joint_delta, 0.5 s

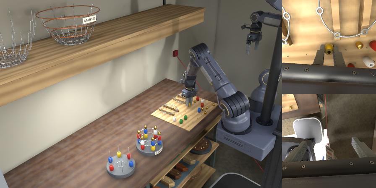R joints -17 -19 -22 103 -27 93 -6, 279 -377 377, 0 0 -100, 0 -100 0, 110. L joints -25 61 -3 87 -24 42 36, 498 -1 34, 0 0 -100, -12 -99 0, 19. Torso joints 565. Base. Camera -429 1287 993, 65 -59 -48, -69 -73 -4

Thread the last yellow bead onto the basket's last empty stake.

L532359504582504546448491
